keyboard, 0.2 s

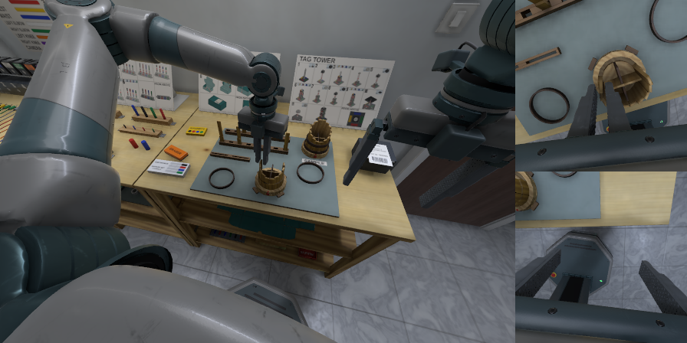R 250 276 192, 0 100 0, 93 0 -38, 128. L 14 406 400, 0 100 0, 92 0 -40, 14. Base. Camera 521, 0 76 65, 100 0 0

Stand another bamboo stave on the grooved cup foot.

L> a1 r4 z5
